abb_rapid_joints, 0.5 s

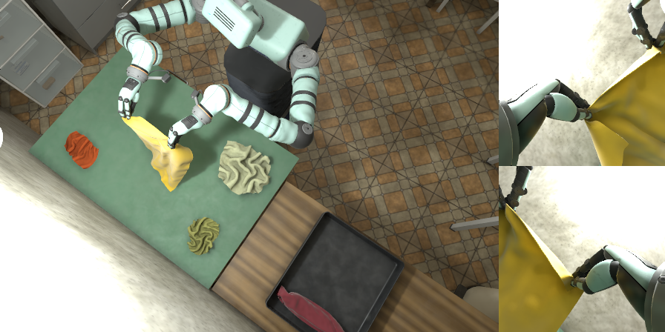R joints 111 60 -42 105 62 -87 81, 709 -106 293, 68 13 -72, 71 13 69, 0, tips 13 30 104, 18 40 105, 6 41 104. L joints 120 59 -53 104 62 -87 88, 703 68 294, 68 -13 -73, -71 14 -69, 0, tips 12 -34 106, 19 -44 106, 4 -40 104. Torso joints 38. Base. Camera 817 447 1245, -20 -15 -97, -57 82 -1
T_ROB_R: MoveAbsJ [111.4,60.3,-42.3,104.6,61.8,-86.6,80.9], vmax, fine, tool0;
T_ROB_R: g_MoveTo 0.0;
T_ROB_R: Set_thumb [12.8,29.7,104.2];
T_ROB_R: Set_index [17.7,39.9,104.8];
T_ROB_R: Set_middle [5.8,40.9,104.1];
T_ROB_L: MoveAbsJ [119.6,58.7,-52.8,103.7,62.1,-86.6,88.1], vmax, fine, tool0;
T_ROB_L: g_MoveTo 0.0;
T_ROB_L: Set_thumb [12.3,-33.8,105.5];
T_ROB_L: Set_index [18.6,-43.6,106.0];
T_ROB_L: Set_middle [4.3,-40.2,104.5];
Set_torso [38.3];
Set_base [0.0,0.0,0.0];

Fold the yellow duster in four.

T_ROB_R: MoveAbsJ [112.3,65.3,-38.4,108.0,61.8,-85.6,79.9], vmax, fine, tool0;
T_ROB_R: Set_thumb [17.5,63.2,86.1];
T_ROB_R: Set_index [14.7,17.7,91.7];
T_ROB_R: Set_middle [3.9,31.4,98.4];
T_ROB_L: MoveAbsJ [124.3,54.8,-51.9,104.1,59.4,-92.6,92.2], vmax, fine, tool0;
T_ROB_L: Set_thumb [17.4,-70.9,83.7];
T_ROB_L: Set_index [14.6,-18.2,92.1];
T_ROB_L: Set_middle [4.1,-29.9,98.1];
Set_base [0.0,-0.2,0.0];
